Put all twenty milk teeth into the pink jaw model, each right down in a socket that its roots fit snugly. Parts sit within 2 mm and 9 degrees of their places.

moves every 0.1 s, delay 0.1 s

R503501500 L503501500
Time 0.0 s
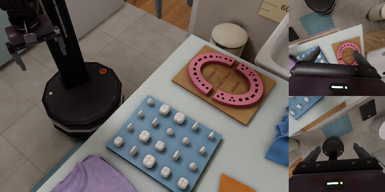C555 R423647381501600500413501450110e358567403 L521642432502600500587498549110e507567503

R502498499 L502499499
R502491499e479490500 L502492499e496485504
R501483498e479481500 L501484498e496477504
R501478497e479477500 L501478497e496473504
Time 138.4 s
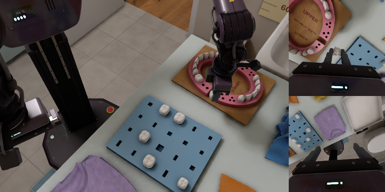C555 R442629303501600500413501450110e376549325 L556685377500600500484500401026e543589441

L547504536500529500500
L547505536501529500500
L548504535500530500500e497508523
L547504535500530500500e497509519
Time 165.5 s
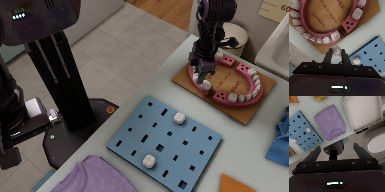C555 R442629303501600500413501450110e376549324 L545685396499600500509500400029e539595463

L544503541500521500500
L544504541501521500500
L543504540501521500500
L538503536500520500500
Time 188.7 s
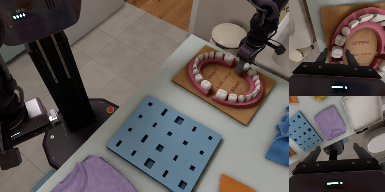C555 R442629303501600500413501450110e376548324 L592700420500600500426500433058e540608457

hold
Le496494516
L507503498e494497517
L507502499500500499500e495498517
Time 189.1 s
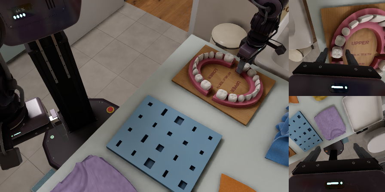C555 R442629303501600500413501450110e376549324 L592701420500600500426500433058e539612457

Le496496516
L507494498
L507483498
L504472499
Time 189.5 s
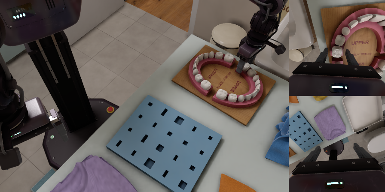C555 R442629303501600500413501450110e376549324 L593699420501600500425501433058e538615458

L499465500
L490460501
L478458501499500500500
L467461502
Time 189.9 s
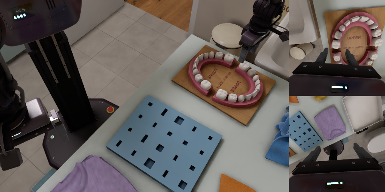C555 R442629303501600500413501450110e376549324 L589683420501600500426501433058e538606465

L458467504501500502500e476408524
L461477506501500503500e473425518
L471486505
L487494502
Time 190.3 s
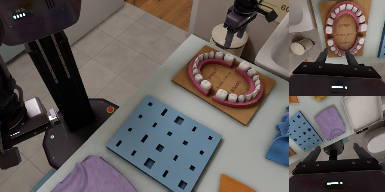C555 R441629303501600500413501450110e376548324 L572667423501600501426501433058e531577474

L500501499
hold
hold
hold
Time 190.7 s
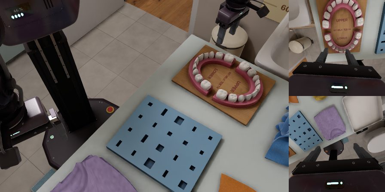C555 R442629303501600500413501450110e377549324 L567666424500600500426500433058e529573476

hold
hold
hold
hold
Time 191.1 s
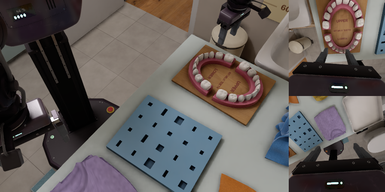C555 R442629302501600500413501450110e376549324 L568666424500600500426500433058e529573476

hold
hold
hold
hold
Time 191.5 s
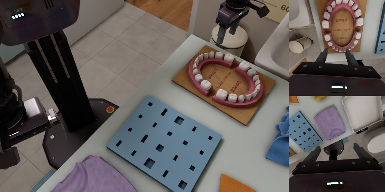C555 R441629303501600500413501450110e377549324 L567665424500600500426500433058e529573476

hold
hold
hold
hold
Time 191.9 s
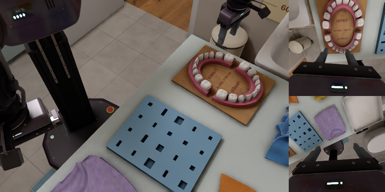C555 R442629303501600500413501450110e377549324 L568666424500600500426500433058e529573476

done
